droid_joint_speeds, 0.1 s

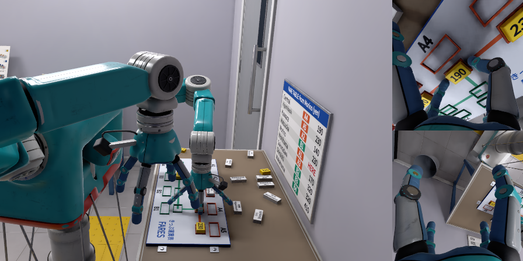R joints 123 92 -94 119 -59 95 153, 368 -331 1118, 0 0 -100, 22 98 0, 126, tips 0 -73 123, 72 0 123, 0 72 123, -72 0 123. L joints 90 34 -90 103 -92 72 4, 419 64 845, 0 -1 -100, 12 -99 1, 47, tips 0 30 124, 95 0 110, 0 -30 123, -94 0 110. Torso joints 408. Base. Camera 480 -838 1435, -8 93 -35, 99 10 3

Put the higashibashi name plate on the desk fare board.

[0.00, 0.00, 0.00, 0.00, 0.00, 0.00, 0.00, 0.00, 0.000, 0.000, 0.000, 0.000, 0.000, 0.000, 0.000, 0.000, 0.000, 0.000, 0.000, 0.000, 0.03, 0.03, 0.02, 0.03, 0.03, 0.03, 0.00, 0.63, 0.000, 0.000, 0.000, 0.000, 0.000, 0.000, 0.000, 0.000, 0.000, 0.000, 0.000, 0.000, 0.000, 0.000, 0.000, 0.00]
